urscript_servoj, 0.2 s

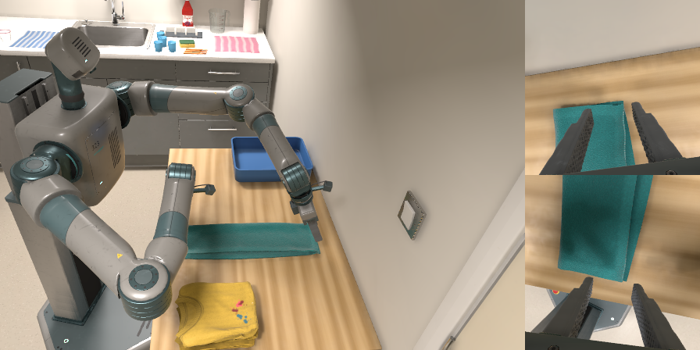R joints 83 34 -82 137 -88 89 86, 387 -91 887, -9 12 -99, 27 -95 -14, 55. L joints 100 3 -115 62 86 -70 79, 814 26 885, 38 16 -91, 29 -96 -5, 55. Torso joints 631. Base. Camera 704 -914 1798, -7 79 -61, 98 16 8
servoj([1.4447, 0.6018, -1.4286, 2.3833, -1.5338, 1.5576, 1.4924]) # right
rq_move(145) # right
servoj([1.7488, 0.0504, -2.0134, 1.0878, 1.4970, -1.2138, 1.3703]) # left
rq_move(145) # left
set_torso([0.631])
set_base([0.000, 0.000, 0.0000])

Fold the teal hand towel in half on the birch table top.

servoj([1.4433, 0.5983, -1.4294, 2.3820, -1.5345, 1.5616, 1.4243]) # right
servoj([1.7627, 0.0740, -1.9987, 1.1806, 1.5084, -1.2372, 1.4249]) # left
rq_move(153) # left
